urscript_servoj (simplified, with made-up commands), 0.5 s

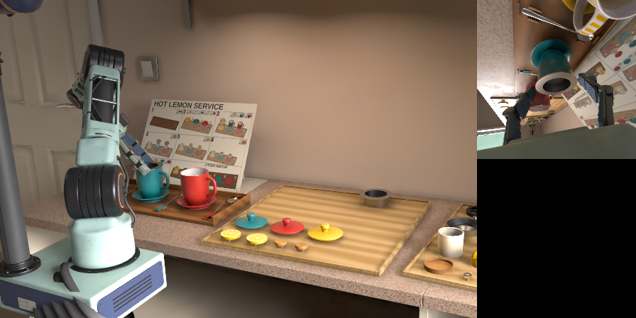R joints -31 47 25 71 -52 84 -58, 546 296 921, 32 -49 -81, 83 55 -1, 104. Torso joints 259. Base. Camera -829 -866 1411, 82 50 -27, 50 -86 -6
servoj([-0.5486, 0.8187, 0.4339, 1.2312, -0.9106, 1.4713, -1.0136])
rq_move(63)
set_torso([0.259])
set_base([0.000, 0.000, 0.0000])

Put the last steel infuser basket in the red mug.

servoj([-0.5439, 0.7997, 0.4364, 1.2245, -0.9034, 1.4876, -1.0327])
set_base([0.000, 0.000, 0.0001])
